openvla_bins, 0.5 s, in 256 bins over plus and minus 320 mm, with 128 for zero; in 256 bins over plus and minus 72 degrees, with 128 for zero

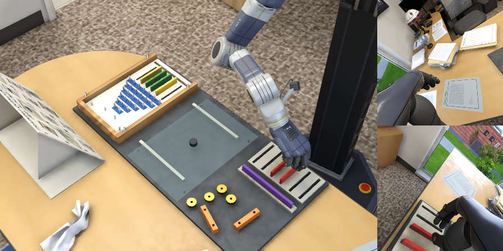R 288 97 1361, 6 67 74, 68 52 -52, 13, tips 14 33 124, 23 61 125, 6 61 125, -10 40 66, -21 39 59. L 528 10 989, 4 65 76, 58 -64 51, 96, tips 15 12 123, 21 -106 124, 4 -106 125, -13 -107 122, -28 -104 102. Base. Camera 1189, -4 -65 -76

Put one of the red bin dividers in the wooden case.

128 133 134 128 128 128 35 128 128 128 128 128 128 128 128 128 128 128 128 128 128 128 128 128 128 128 128 128 255 128 128 128 128 128 128 128 128 128 128 128 128 128 128 128 128 128 128
